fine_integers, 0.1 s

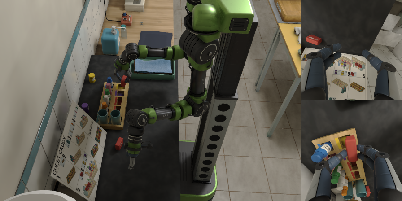R 448 -151 108, -4 2 -100, -99 16 5, 20, tips 0 -18 145, 12 18 147, -12 19 146. L 342 459 182, 16 1 -99, -11 99 0, 50, tips 0 34 145, 12 -33 147, -12 -33 147. Base. Camera 234 1195 1416, 2 -67 -74, -100 -5 2
44762,-15106,10752,20209,-23777,-654,1962,0,-1783,14529,1152,1842,14694,-1152,1935,14639,34249,45871,18204,-1632,29772,90,5022,0,3425,14545,1151,-3325,14669,-1151,-3289,14672,0,0,0

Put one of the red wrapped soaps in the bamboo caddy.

44884,-10900,10292,21361,-22812,-705,492,0,-978,14282,1151,1043,14465,-1152,1329,14458,34204,48955,18432,-1232,29761,169,5225,0,3437,14550,1151,-3378,14673,-1151,-3489,14672,8,7,1
